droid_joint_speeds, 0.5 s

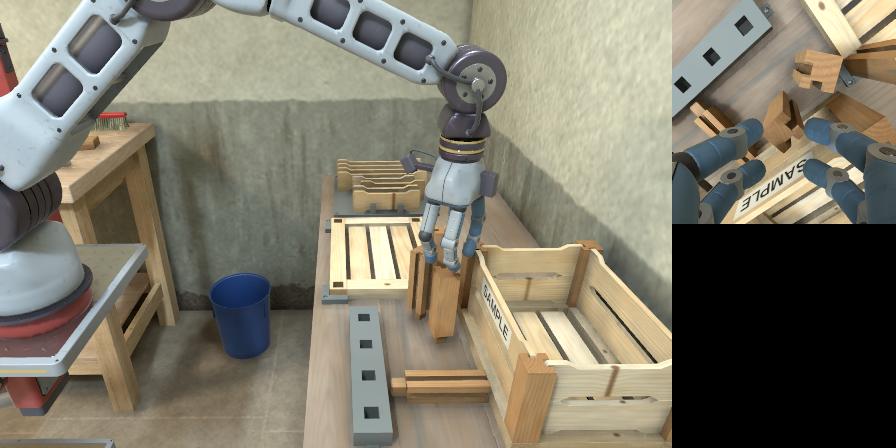R joints 2 41 74 0 64 -55, 961 -25 165, 0 0 -100, 61 79 0, 31, tips 19 -23 147, 18 23 146, -18 23 146, -18 -24 147. Torso joints 377. Base. Camera 798 -627 522, -1 89 -46, 100 0 -1

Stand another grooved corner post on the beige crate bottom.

[0.00, 0.10, 0.09, 0.00, -0.18, 0.02, 0.76, 0.000, 0.000, 0.000, 0.000, 0.000, 0.000, 0.000, 0.000, 0.000, 0.000, 0.000, 0.000, 0.000, 0.000, 0.000, 0.000]
